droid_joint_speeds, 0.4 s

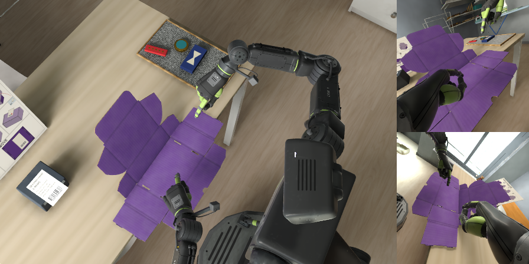R joints 35 71 -30 104 108 -68 -49, 430 -292 911, 6 12 -99, 37 92 14, 0, tips 33 78 94, 28 110 122, 5 40 64, -10 37 59, -22 38 55. L joints 33 43 -65 130 21 -53 58, 362 5 817, 3 -41 -91, -86 46 -23, 0, tips 32 -78 94, 29 -110 121, 5 -40 64, -10 -38 58, -22 -37 55. Torso joints 372. Base. Camera 159 422 2306, 16 -39 -91, -89 -46 4

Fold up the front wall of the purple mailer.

[0.00, 0.00, 0.00, 0.00, 0.00, 0.00, 0.00, 0.13, -0.026, -0.230, 0.061, -0.016, 0.042, -0.029, -0.002, 0.141, 0.122, -0.006, 0.094, 0.125, -0.005, 0.041, 0.097, 0.00, 0.00, 0.00, 0.00, 0.00, 0.00, 0.00, 1.00, 0.000, 0.000, 0.000, 0.000, 0.000, 0.000, 0.000, 0.000, 0.000, 0.000, 0.000, 0.000, 0.000, 0.000, 0.000, 0.000, 0.000, 0.000, 0.000]
